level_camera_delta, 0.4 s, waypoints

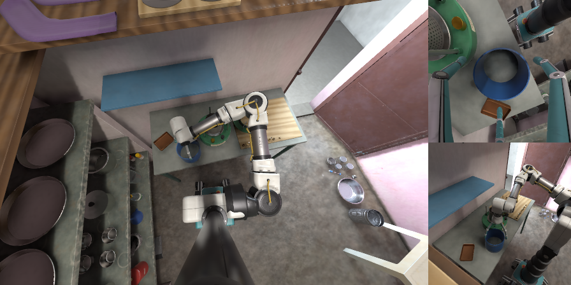R -174 918 330, 0 100 0, -73 0 -68, 175, tips 0 -94 200, 81 48 200, -82 48 199. Base. Camera 1077, 0 93 36, 100 0 0

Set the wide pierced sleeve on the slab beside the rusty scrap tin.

R578444540500500500481t500510500i491494500m510494500 B500500500
